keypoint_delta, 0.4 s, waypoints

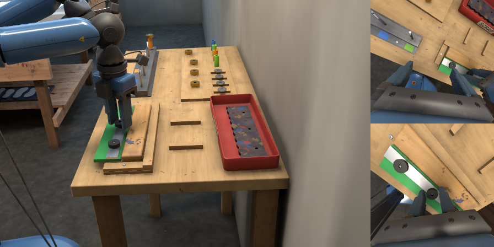R -180 441 829, 0 100 0, 82 0 -57, 35. L -225 364 1009, 38 93 -3, 27 -14 -95, 94. Base. Camera 492, -2 48 88, 100 4 0

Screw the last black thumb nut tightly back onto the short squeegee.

R500500500493501454508501546 L500500500 B500500500
